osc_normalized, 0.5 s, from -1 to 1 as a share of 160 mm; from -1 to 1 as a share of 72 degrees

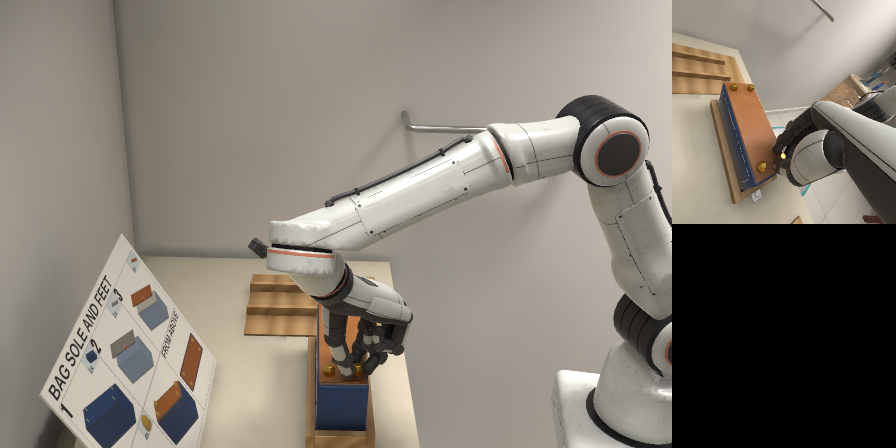R 526 92 140, 1 0 -100, -64 -77 0, 7, tips 21 53 176, 34 79 177, 8 84 177, -14 58 85, -30 58 77. Base. Camera 431 1059 862, 12 -89 -45, -99 -16 4

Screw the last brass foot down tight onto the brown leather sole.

[-0.015, 0.009, 0.017, -0.007, 0.000, 0.831, 0.80, 0.000, -0.021, 0.002, -0.001, 0.024, 0.002, 0.000, 0.017, 0.001, 0.004, -0.003, 0.014, -0.002, -0.003, 0.014, 0.000, 0.000, 0.000]
